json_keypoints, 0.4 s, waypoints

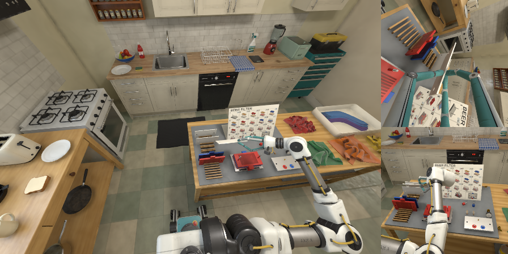R 485 -386 268, 47 71 -53, 76 -2 65, 0, tips 0 -8 199, 5 4 198, -3 4 199. Base. Camera 91 -20 992, 60 -6 -79, -11 -99 -1
{"arm": {"points": [429.4, -470.7, 331.0, 477.5, -385.4, 260.9, 493.0, -385.7, 274.1], "thumb": [0.0, -8.1, 198.6], "index": [5.1, 3.7, 198.1], "middle": [-3.4, 3.8, 198.6]}, "base": [0.0, 0.0, 0.000]}

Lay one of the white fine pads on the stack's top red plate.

{"arm": {"points": [349.8, -557.2, 254.2, 425.6, -472.0, 214.8, 434.4, -472.7, 238.4], "thumb": [0.0, 4.8, 194.2], "index": [-8.8, -5.4, 192.0], "middle": [11.3, -6.1, 191.3]}, "base": [-0.1, 0.0, 0.000]}
